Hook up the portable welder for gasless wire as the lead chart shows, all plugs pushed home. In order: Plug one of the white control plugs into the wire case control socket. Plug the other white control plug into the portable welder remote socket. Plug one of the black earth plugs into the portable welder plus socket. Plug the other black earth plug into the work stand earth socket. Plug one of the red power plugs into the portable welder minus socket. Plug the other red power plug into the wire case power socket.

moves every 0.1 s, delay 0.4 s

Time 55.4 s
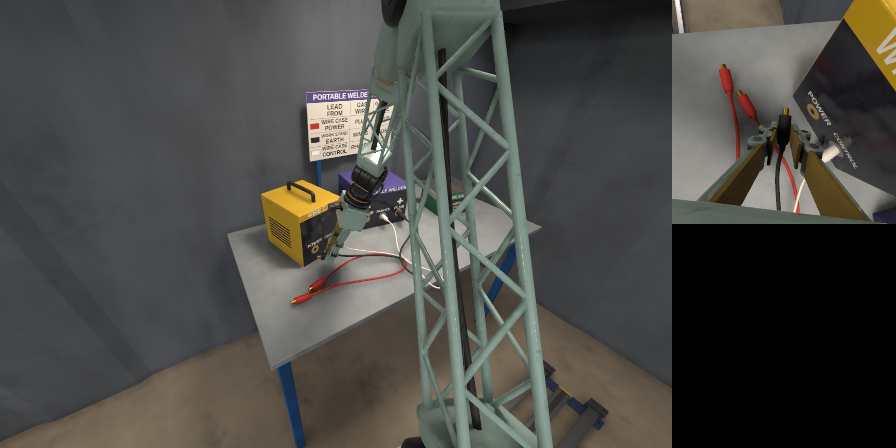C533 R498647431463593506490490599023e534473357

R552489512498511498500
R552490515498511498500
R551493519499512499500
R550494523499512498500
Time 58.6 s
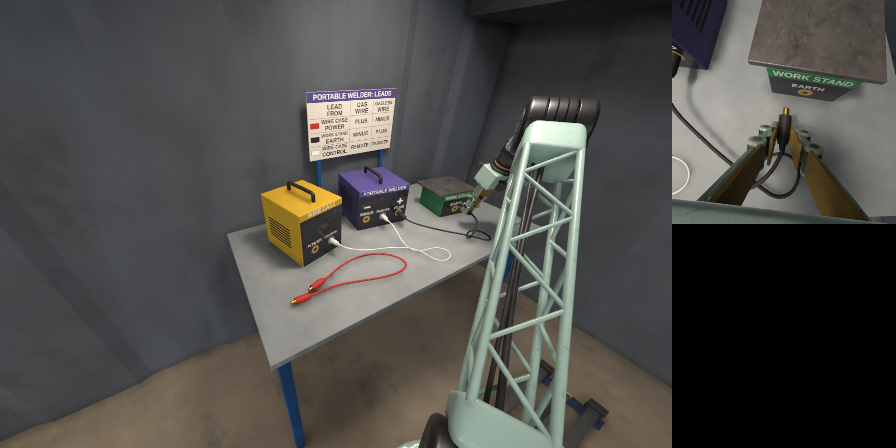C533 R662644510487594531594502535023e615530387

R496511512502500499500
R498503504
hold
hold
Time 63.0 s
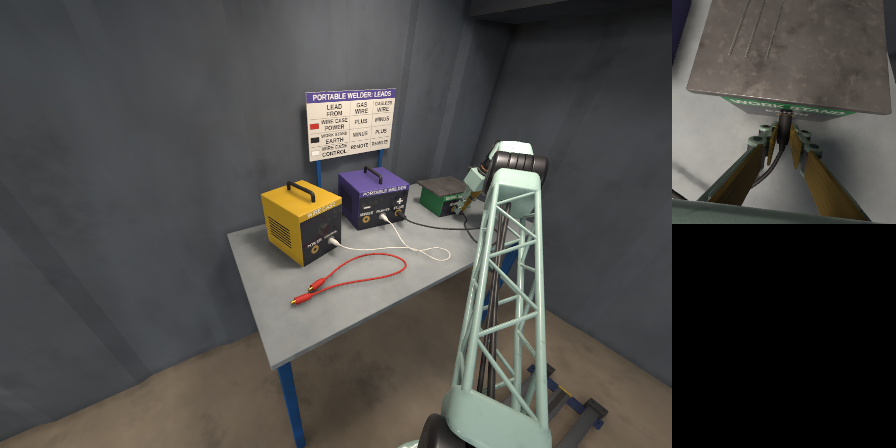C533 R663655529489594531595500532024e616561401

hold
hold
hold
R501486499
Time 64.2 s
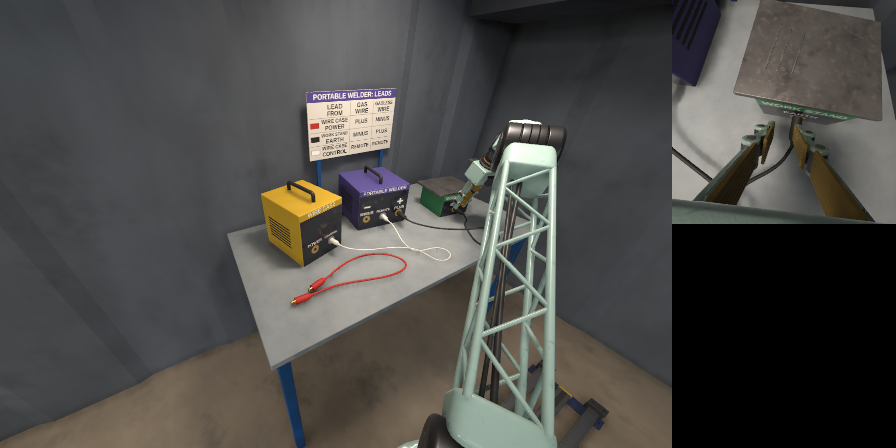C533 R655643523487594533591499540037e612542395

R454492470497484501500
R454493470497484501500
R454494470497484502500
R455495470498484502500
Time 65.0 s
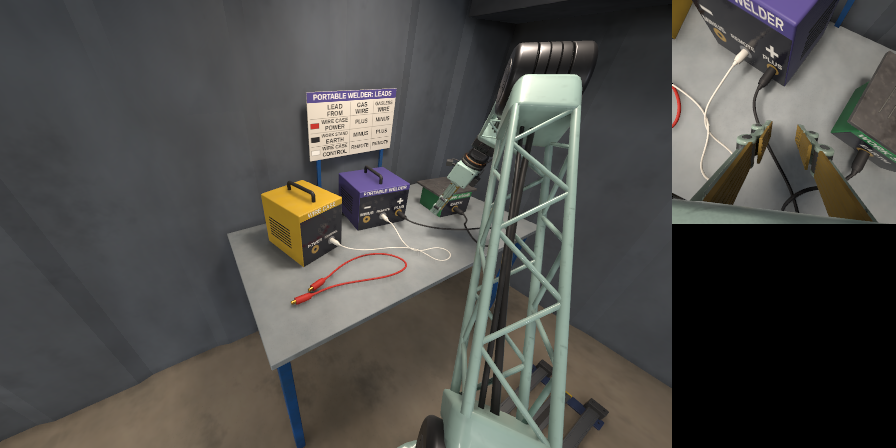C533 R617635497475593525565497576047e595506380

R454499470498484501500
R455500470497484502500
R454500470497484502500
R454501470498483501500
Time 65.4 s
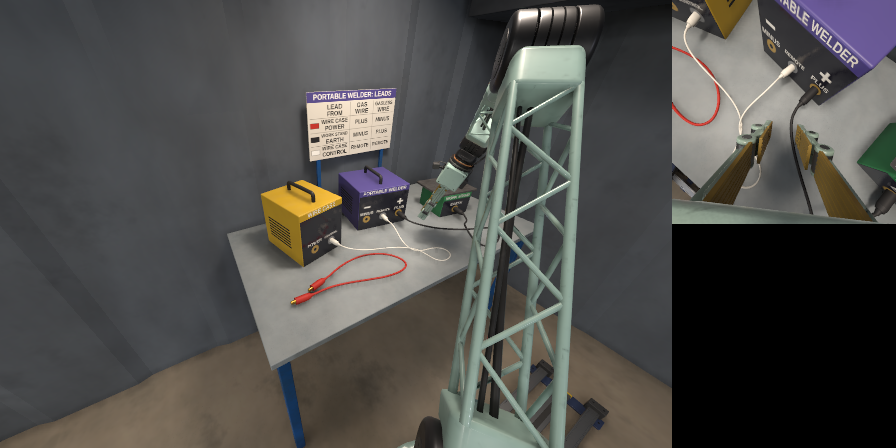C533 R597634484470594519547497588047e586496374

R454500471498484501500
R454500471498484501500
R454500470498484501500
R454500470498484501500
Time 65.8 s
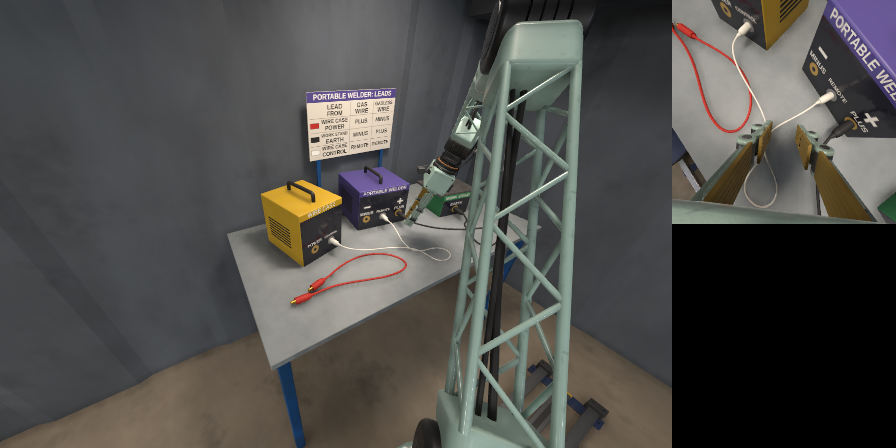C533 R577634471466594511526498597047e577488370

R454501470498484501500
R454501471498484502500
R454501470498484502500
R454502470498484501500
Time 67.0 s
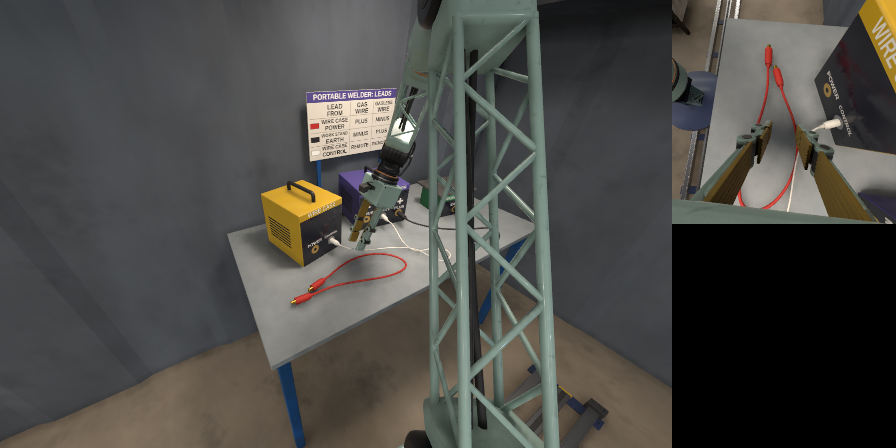C533 R519635431468594486458499591047e545474359

R459503474498486501500
R467503479498489501500
R476502485499492501500
R487501492
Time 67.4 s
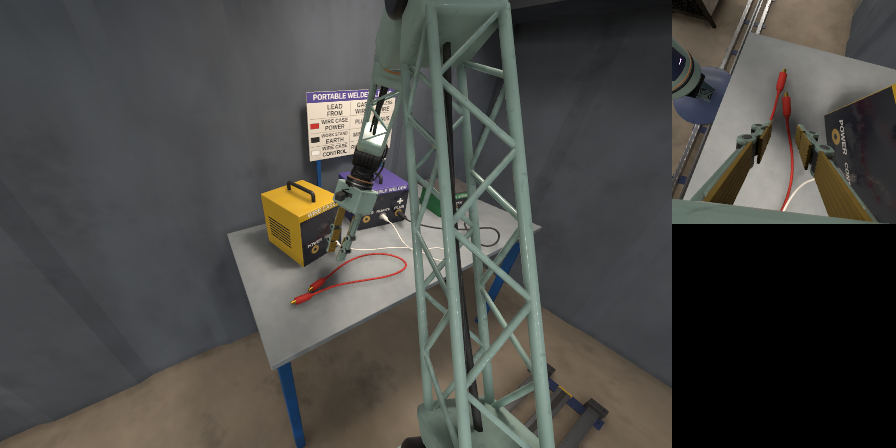C533 R499637418472594479439499579047e533472356

R495500498499499502500
R500500501
hold
hold
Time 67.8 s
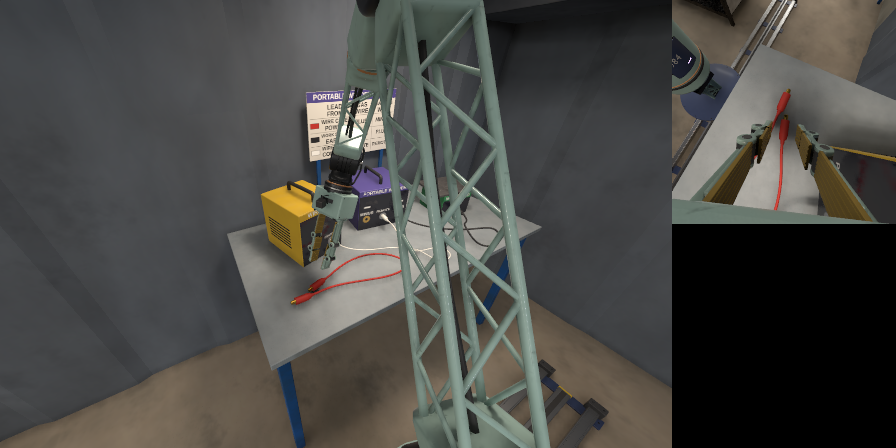C533 R487638410476594474427500569047e523472354

hold
R500513501498500497486
R500526502497501494500
R498535503496501494500
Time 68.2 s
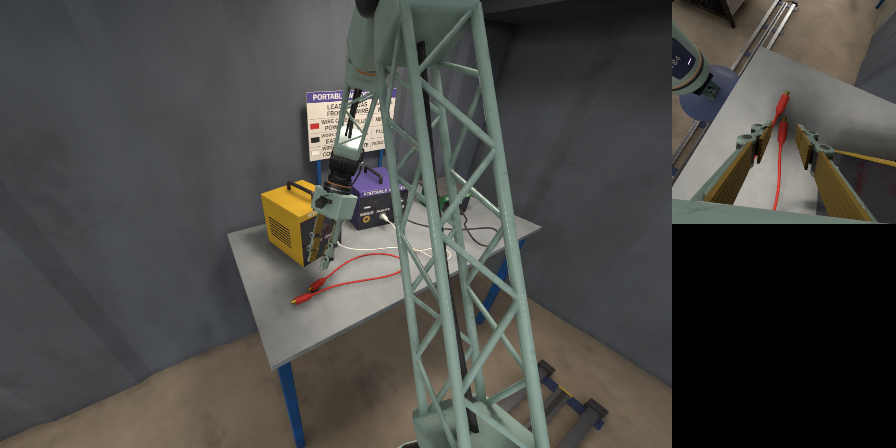C533 R486638410475593473427500569047e523472354

R500533501497501495500
R500532502499501496500
R500529501
R500524500
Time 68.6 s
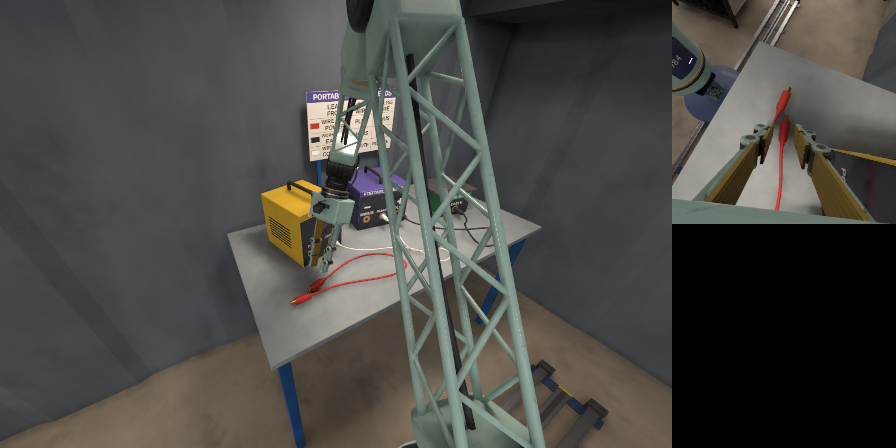C533 R486645410479593470428506569034e521475358

R500519500
R500509500
R500503500
hold
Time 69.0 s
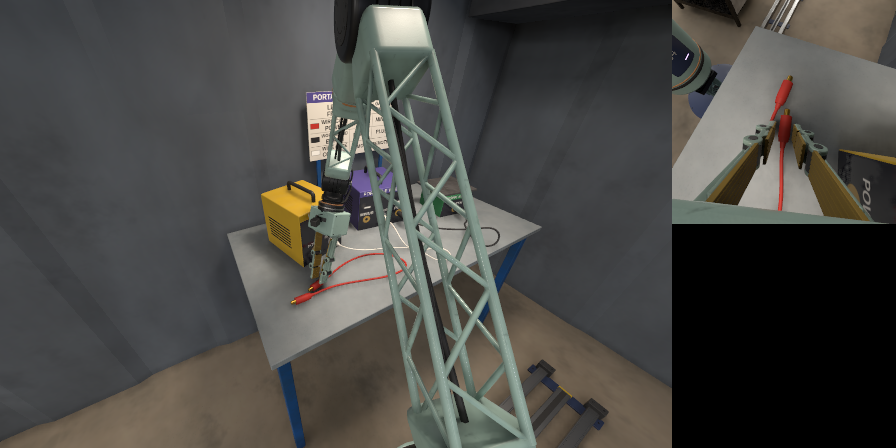C533 R486658411483593468429511569033e516484369

R500500500500500500466
hold
hold
hold
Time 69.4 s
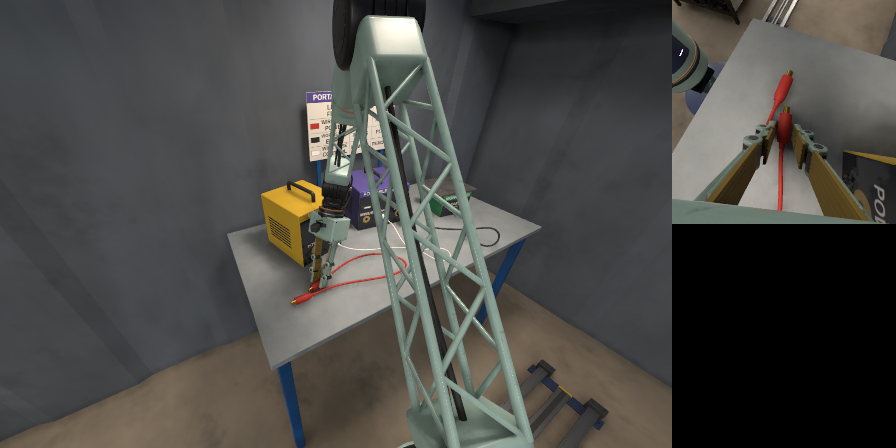C533 R486662411483593469429510570033e516487371

hold
hold
hold
hold
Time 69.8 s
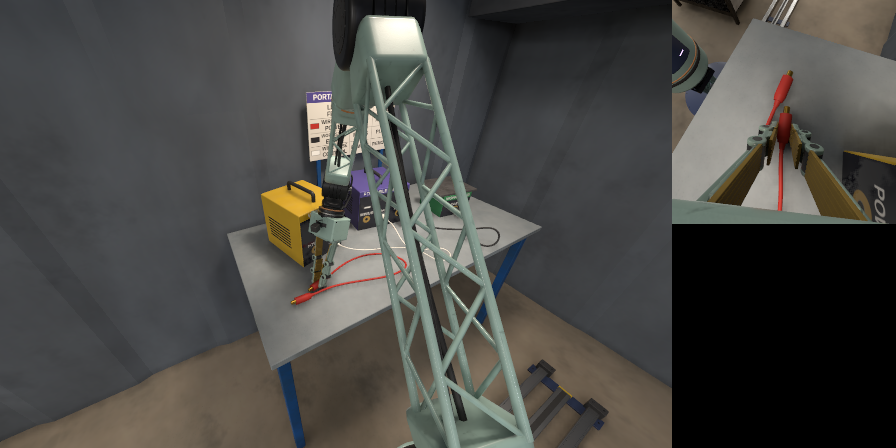C533 R486662411483593468429510570024e516487371

R501485500
R502471502500502500500
R508463508501507500500
R514466516500513501500
R519469520500517501500
R520475522500519501500
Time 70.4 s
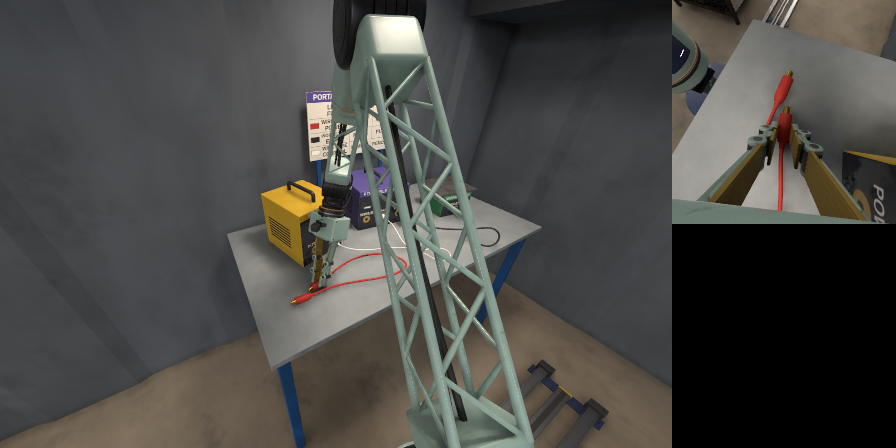C533 R486660411483593468429510570023e516486370

R521479522500519501500
R521483522501519500500
R520486522501519500500
R520489522502519500500
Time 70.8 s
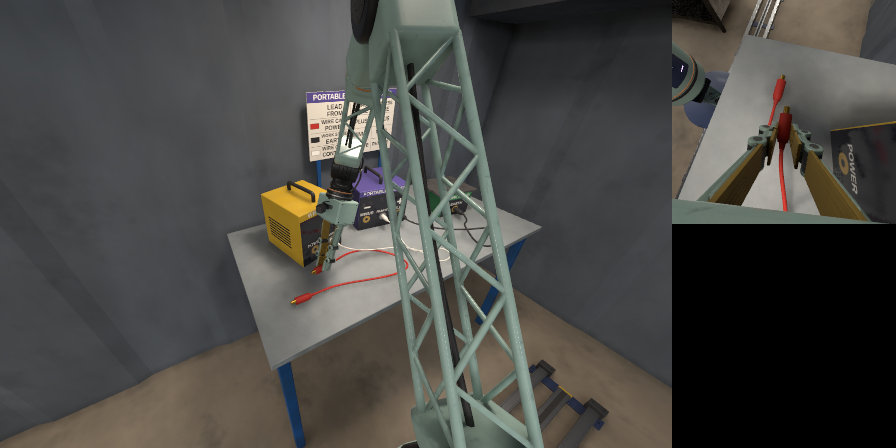C533 R491645416477594473442509581023e524478362

R521491522502519500500
R521493522502519499500
R521495522501519499500
R520497521501519499500
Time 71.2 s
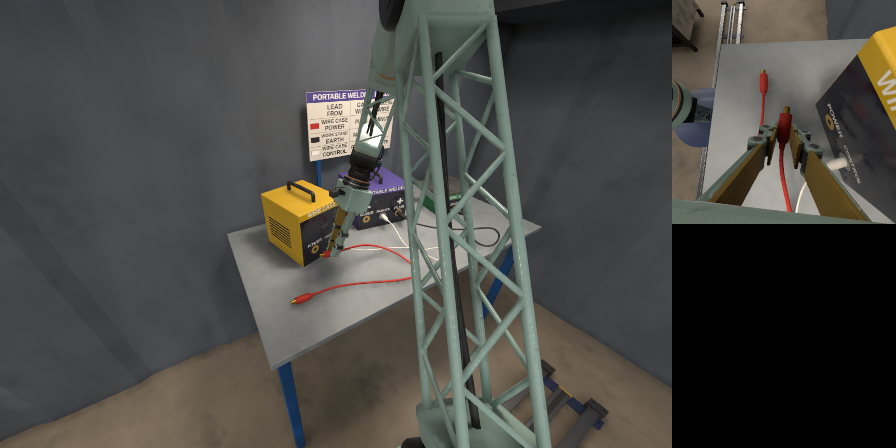C533 R500638426470593481467508594023e533475359

R521498522502519499500
R521499522503519499500
R521500522502519499500
R520500522502520499500
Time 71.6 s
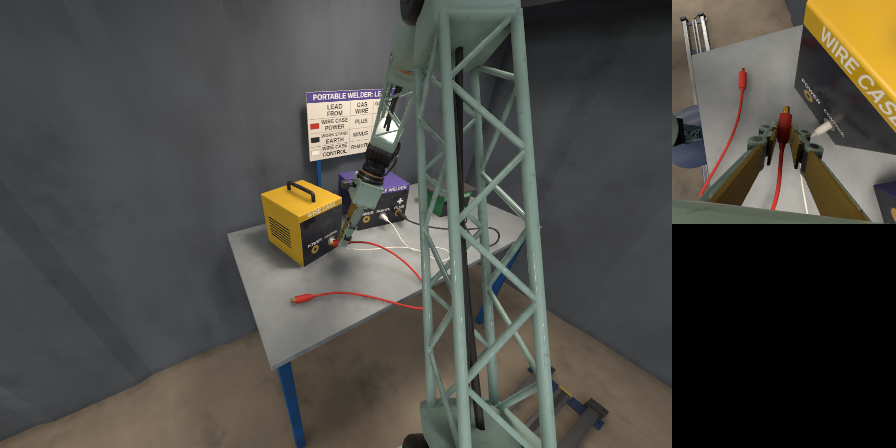C533 R509634436466594492495507600023e539473358

R520501522502519499500
R521500521502519499500
R521501522502519498500
R521502522502519498500
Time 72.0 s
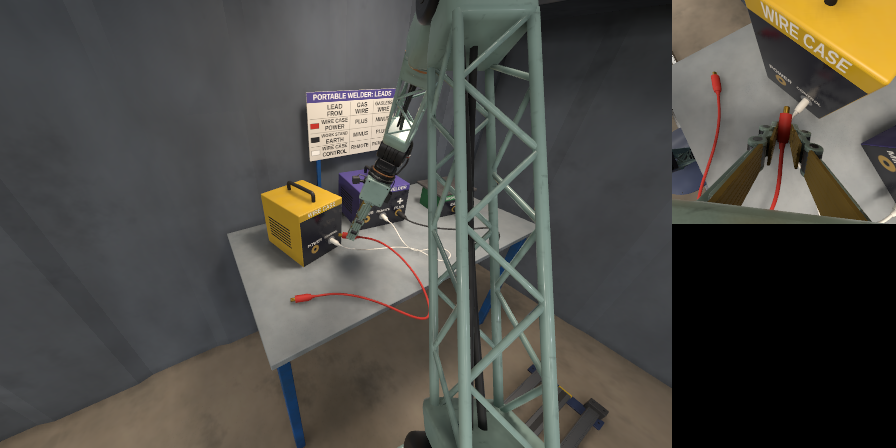C533 R518634445465594503524506597023e544473357

R520503522502520498500
R521504522502520498500
R520504522502519498500
R520505522501519498500
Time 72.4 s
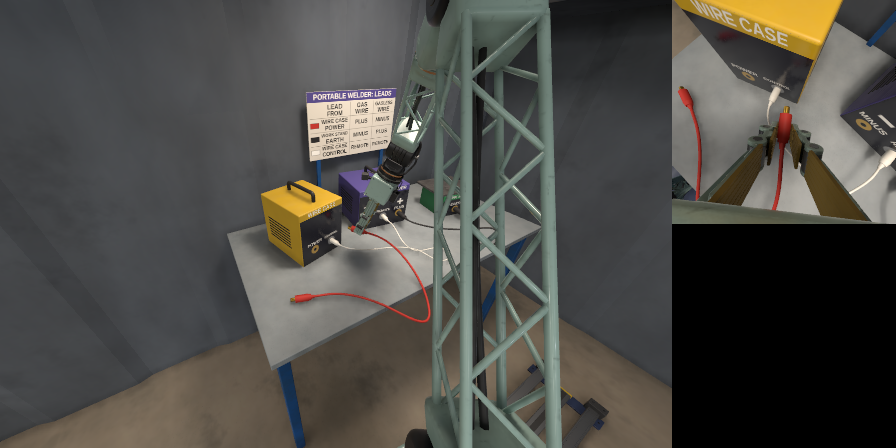C533 R527634454468594513550505586023e548474358

R520507521501519498500
R520509522502519497500
R518510522502517498500
R513511522501514498500
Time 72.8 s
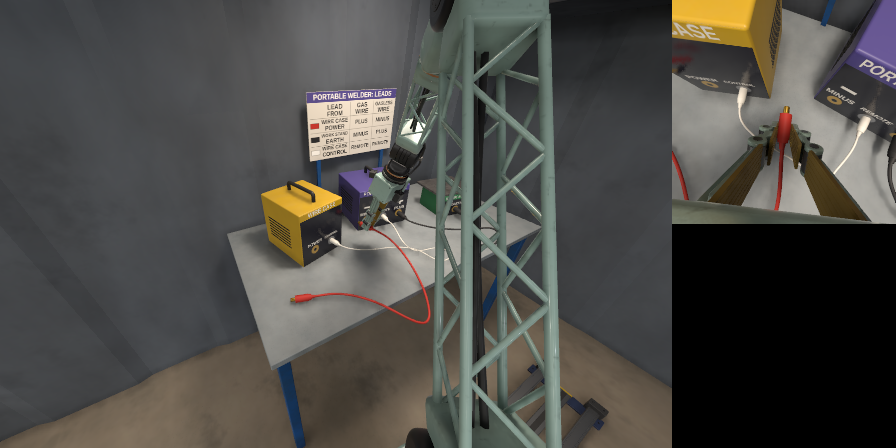C533 R536636464475594523573503568023e549475360

R506516522501510498500
R499520523501506498500
R494521522
R492518518
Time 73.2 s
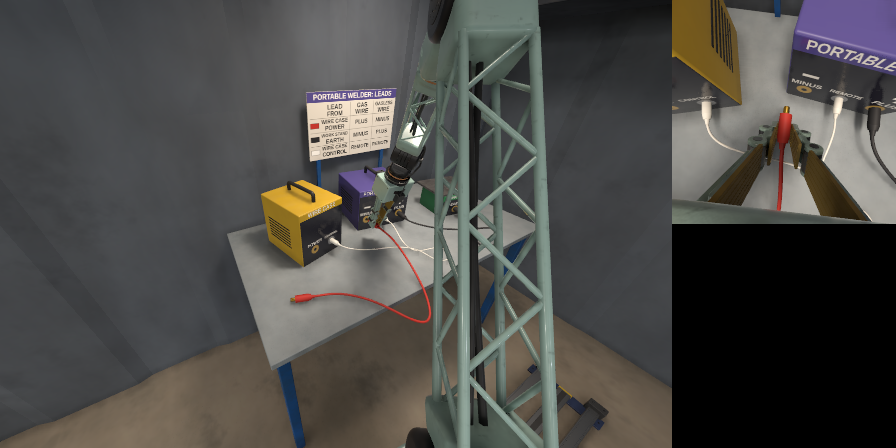C533 R545640473483594529589502546023e551478364

R495510510
R498503503
hold
hold
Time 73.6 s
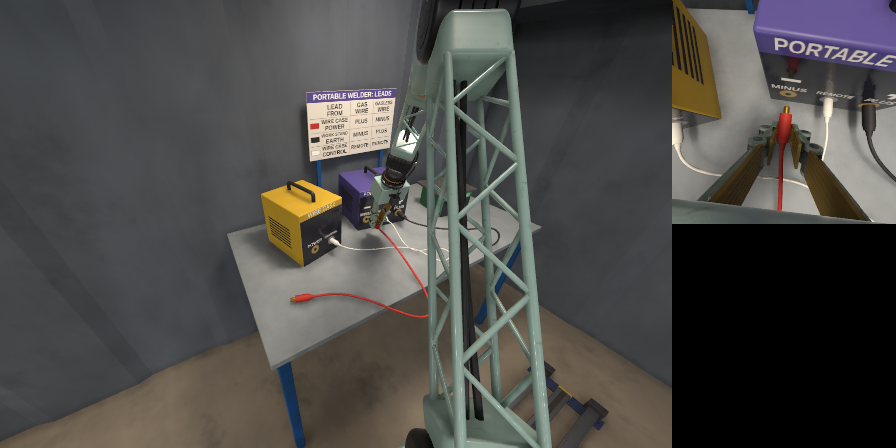C533 R545647483488595530593500537023e549486373

R500500500
R499499502500501500500
R498499504
R498499505
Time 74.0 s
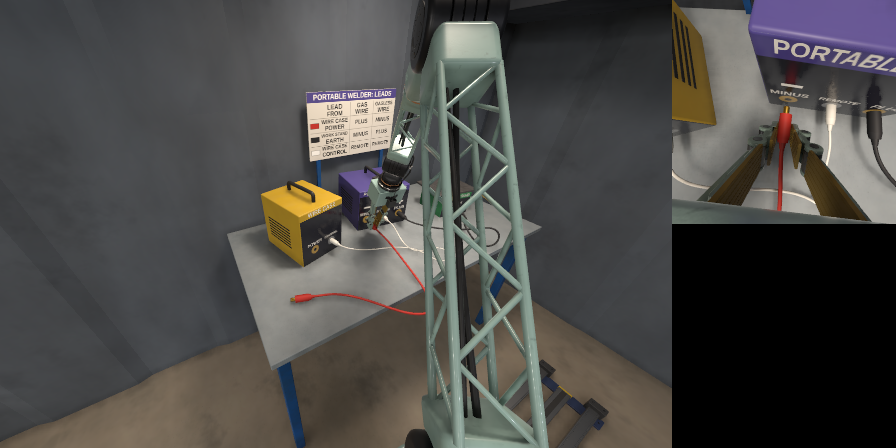C533 R544650486488594532593500537023e548488375

R498500506
R498500505
R498500505
R498500504
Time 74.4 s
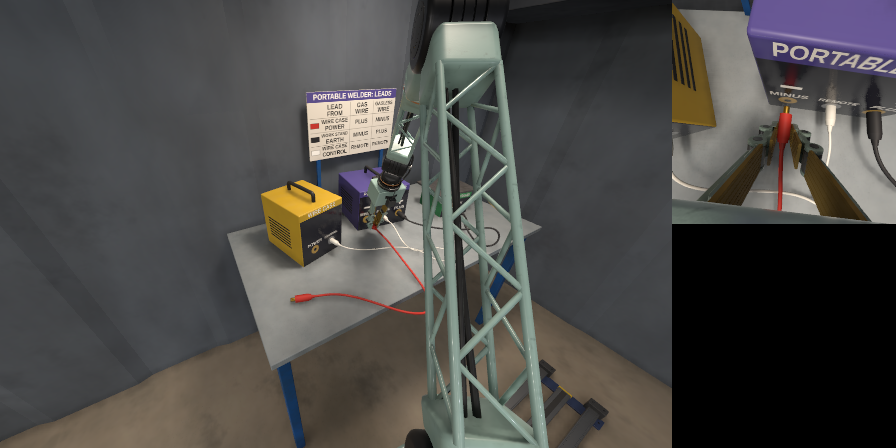C533 R544650486488594532593500536023e548488375

R498500505
R498500505
R498500505
R498499505
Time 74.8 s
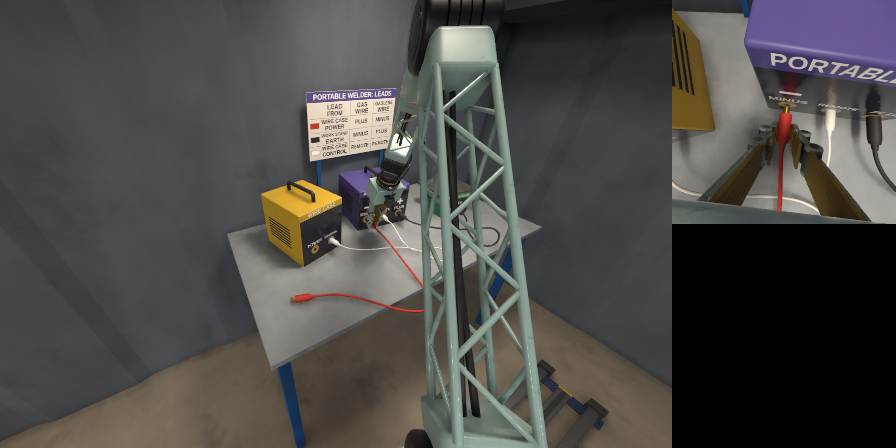C533 R543650489488594531593500536023e548489377

R497499506
R497500507
R497500507
R497500507
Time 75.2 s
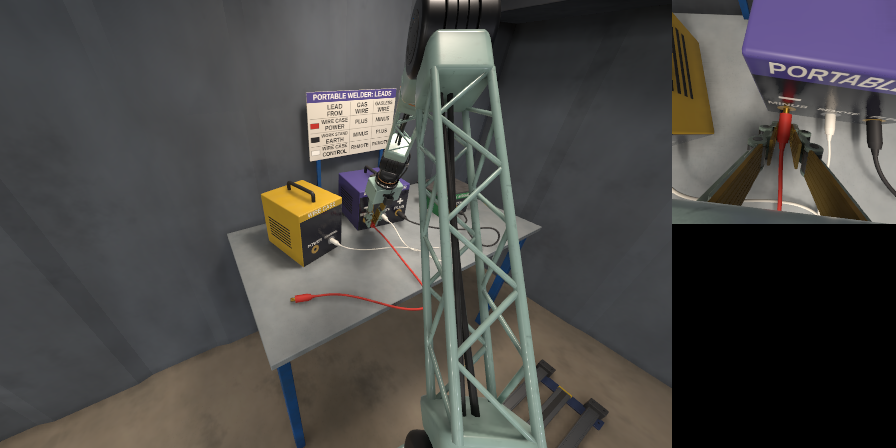C533 R542650490488594531593500536023e547490378

R497500509
R497500510
R496500511
hold
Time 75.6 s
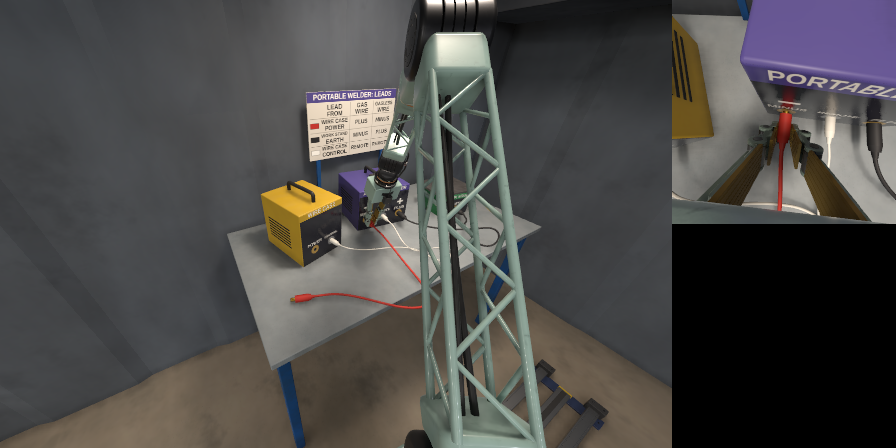C533 R542650492489594531593500536023e547491379

hold
R498500505
R499500503
R500500500
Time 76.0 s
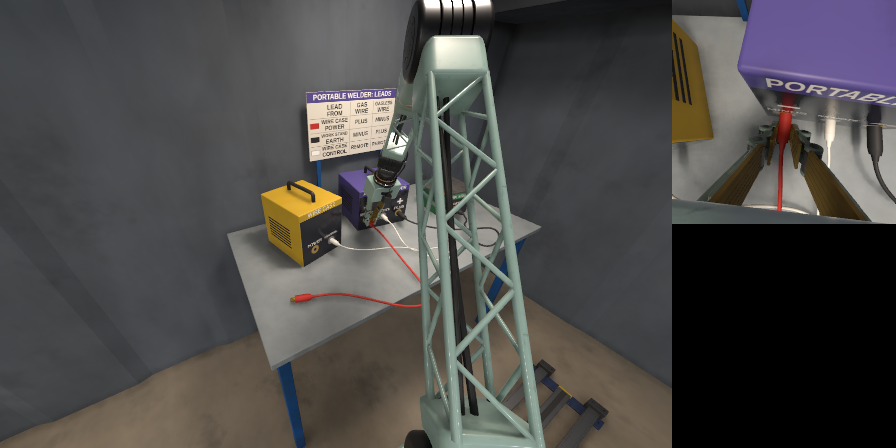C533 R541650493489595530593500536023e546492380

R500499499
R500499498
hold
R500499498500500501500
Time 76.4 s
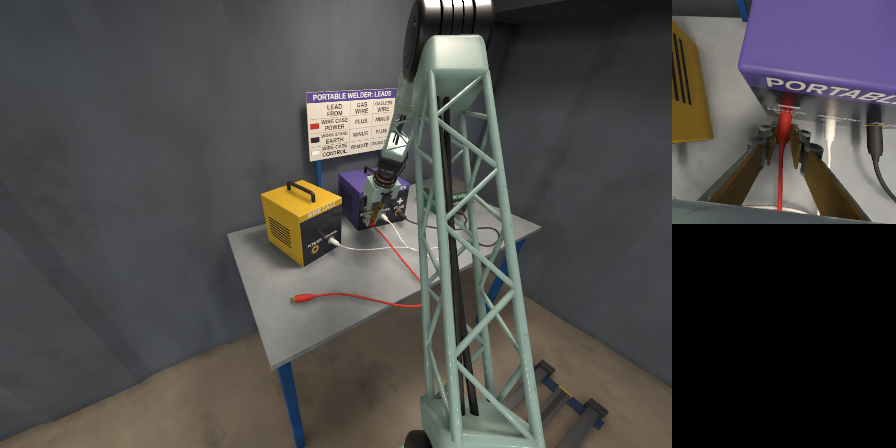C533 R541650493488594531593500536023e546492379

hold
hold
R499498503
R497499507
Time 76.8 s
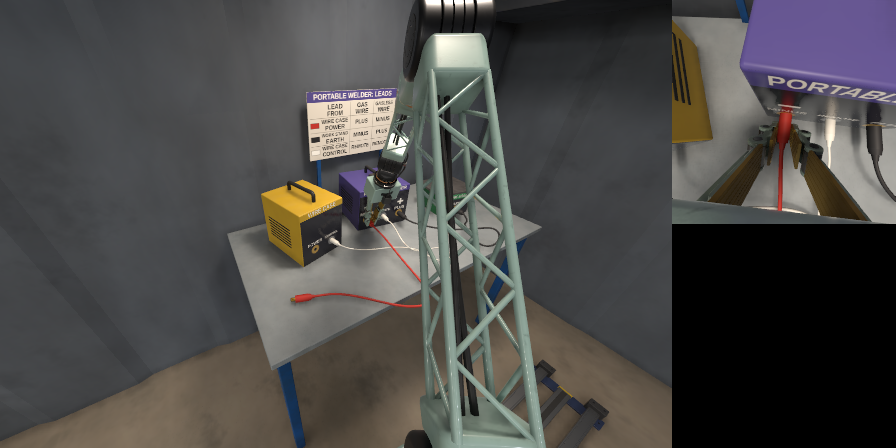C533 R541650493489594532593499535023e546491379

R497499508
R498500507502500501514
R499500505
R500500503
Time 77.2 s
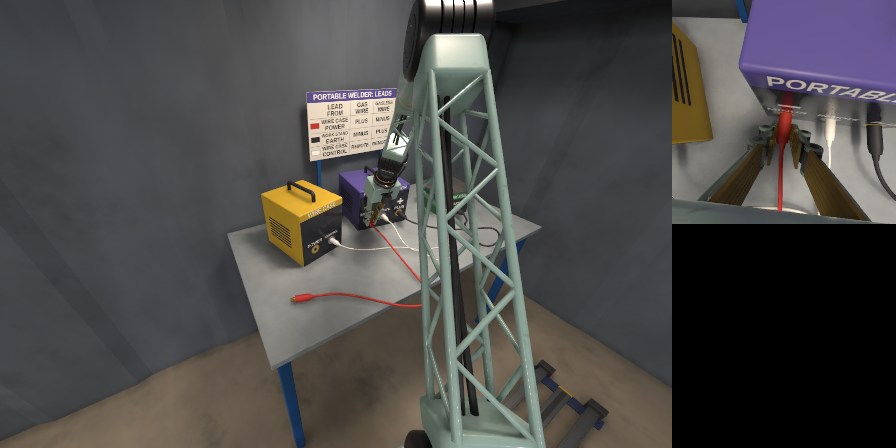C533 R541650493489594531594500535023e546492379

R501501497
R502499496
hold
R500500499
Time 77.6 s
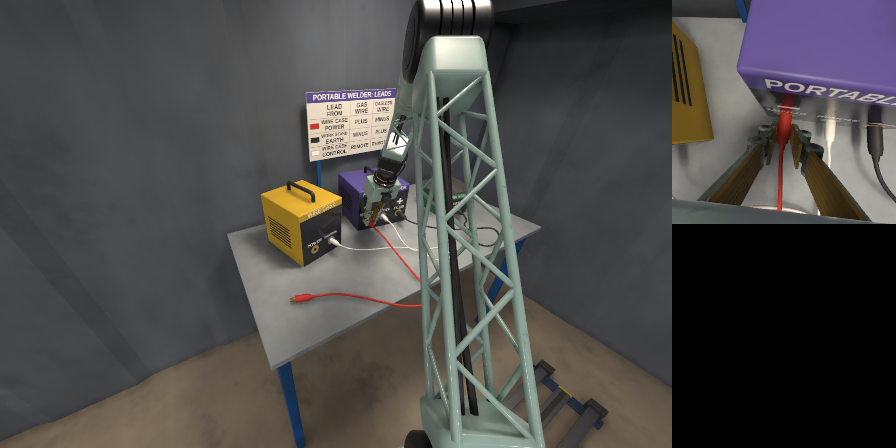C533 R541650494488594531593500536029e546492379

hold
hold
R501486499
R499472495500499500500
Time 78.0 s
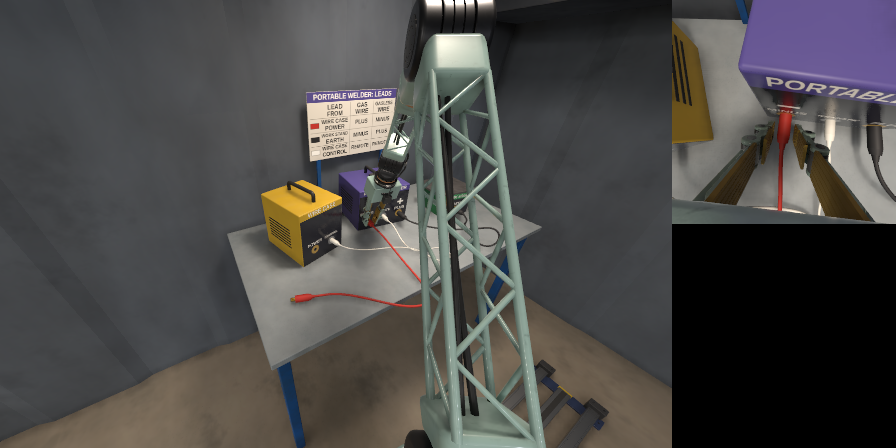C533 R541650493488594532594500535037e547491379

R491468482500494500500
R481477470499488500500
R474484460499485500500
R471488456500483500500
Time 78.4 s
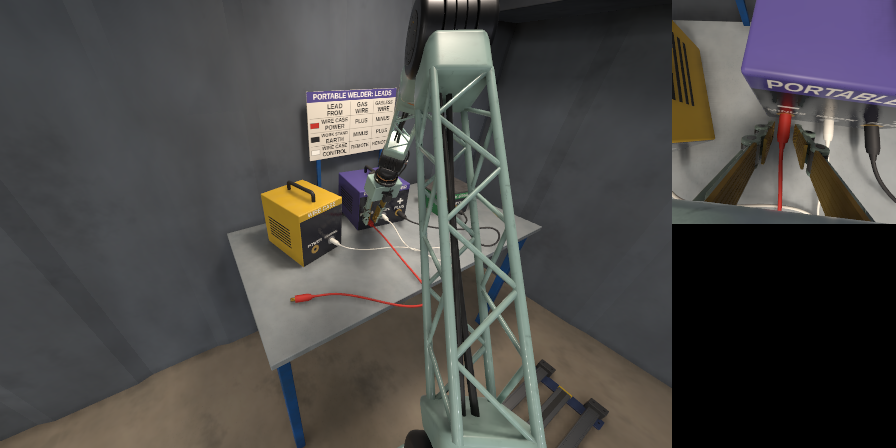C533 R541646492488594532593500536037e547490377

R470493455499482501500
R469495454498481501510
R468497453498481501500
R469498453498481501500
